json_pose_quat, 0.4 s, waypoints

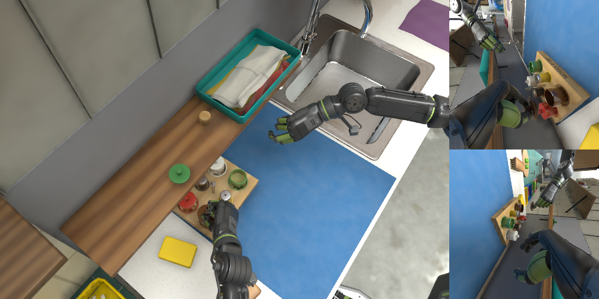R 632 -243 175, 75 3 -66, -4 100 0, 43, tips 15 18 125, 24 75 125, 6 76 125, -10 40 66, -21 39 60. L 642 79 144, 79 5 -61, -8 100 -1, 1, tips 16 -35 124, 17 -59 126, 7 -45 63, -10 -43 56, -22 -42 51. Base. Camera 427 283 1038, 29 -38 -88, -79 -61 0
{"right": {"position": [0.632, -0.243, 0.175], "rotation": [0.413, -0.018, 0.911, 0.008], "gripper": 0.043, "thumb": [0.015, 0.018, 0.125], "index": [0.024, 0.075, 0.125], "middle": [0.006, 0.076, 0.125], "ring": [-0.010, 0.040, 0.066], "little": [-0.021, 0.039, 0.060]}, "left": {"position": [0.642, 0.079, 0.144], "rotation": [0.439, -0.039, 0.897, 0.012], "gripper": 0.001, "thumb": [0.016, -0.035, 0.124], "index": [0.017, -0.059, 0.126], "middle": [0.007, -0.045, 0.063], "ring": [-0.010, -0.043, 0.056], "little": [-0.022, -0.042, 0.051]}, "base": [0.000, 0.000, 0.000]}

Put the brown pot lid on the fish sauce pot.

{"right": {"ring": [-0.010, 0.040, 0.065]}, "left": {"position": [0.647, 0.068, 0.117], "rotation": [0.440, -0.039, 0.897, 0.012], "gripper": 0.000, "thumb": [0.018, -0.050, 0.119], "index": [0.019, -0.044, 0.121]}}
